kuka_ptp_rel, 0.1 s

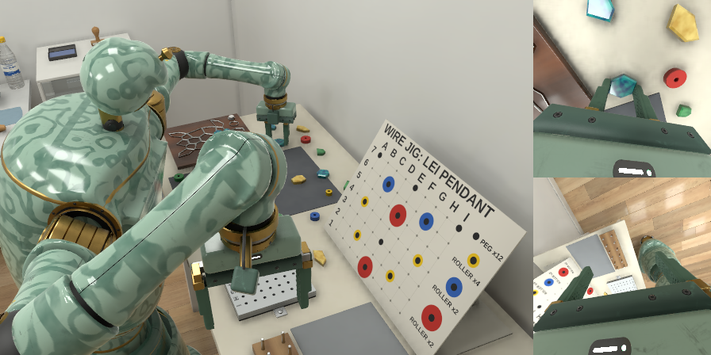R joints 167 68 -117 101 -128 156 -137, 419 -399 314, 0 1 -100, -97 -26 -1, 110. L joints 100 92 -93 102 119 -98 -63, 421 531 15, 1 0 -100, 97 -24 1, 41. Torso joints 191. Base. Camera 473 -843 812, -6 83 -56, 100 3 -5

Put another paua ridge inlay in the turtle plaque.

R: PTP_REL {A1 0.08, A2 0.04, A3 -0.04, A4 0.04, A5 -0.03, A6 0.05, A7 -0.04}
L: PTP_REL {A1 0.34, A2 0.37, A3 0.65, A4 0.34, A5 0.74, A6 -1.27, A7 0.51}
L: GRIP(31.7)
